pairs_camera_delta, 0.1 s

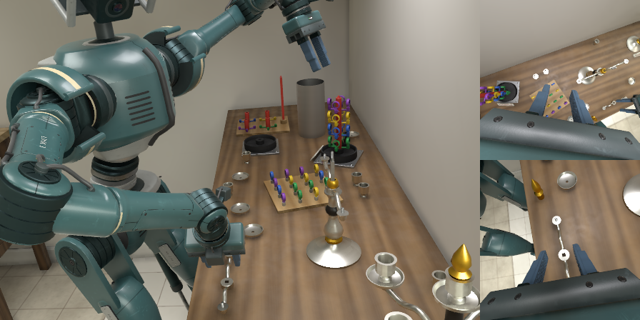R -36 210 935, 11 59 80, 99 -7 -9, 49. L 195 -233 1085, 43 89 13, -59 39 -71, 39. Base. Camera 1439, -10 -91 -41

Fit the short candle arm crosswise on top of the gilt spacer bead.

R: position x=+4 y=+16 z=+3 rotation rx=+0.0 ry=-0.5 rz=-0.2 | L: position x=+0 y=+0 z=+0
